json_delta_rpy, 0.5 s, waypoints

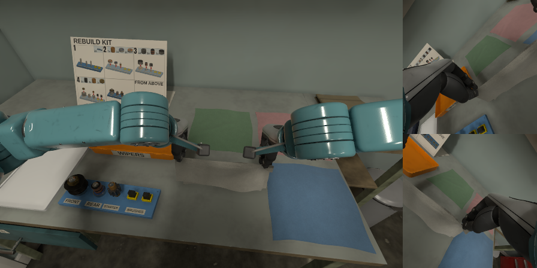R 461 -109 168, -1 0 -100, 100 0 -1, 0, tips 13 39 125, 22 47 125, 3 49 125. L 459 100 167, 0 0 -100, -100 0 0, 0, tips 15 -34 124, 21 -46 124, 4 -49 124. Base. Head 7 45. Camera 159 10 541, 71 9 -70, 12 -99 0

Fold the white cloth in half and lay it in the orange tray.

{"right": {"position": {"x": 38.4, "y": 3.5, "z": 20.6}, "rotation": {"roll": 0.0, "pitch": -0.3, "yaw": -0.3}, "thumb": {"thumb_x": 2.9, "thumb_y": 13.6, "thumb_z": -4.4}, "index": {"index_x": -1.1, "index_y": -4.6, "index_z": -2.0}, "middle": {"middle_x": 0.5, "middle_y": -3.0, "middle_z": -1.8}}, "left": {"position": {"x": 38.7, "y": 2.8, "z": 21.8}, "thumb": {"thumb_x": 0.4, "thumb_y": -7.1, "thumb_z": -2.0}, "index": {"index_x": -1.0, "index_y": 5.4, "index_z": -2.1}, "middle": {"middle_x": 0.0, "middle_y": -0.6, "middle_z": -0.1}}, "head": {"pan": 0.1, "tilt": 0.0}}
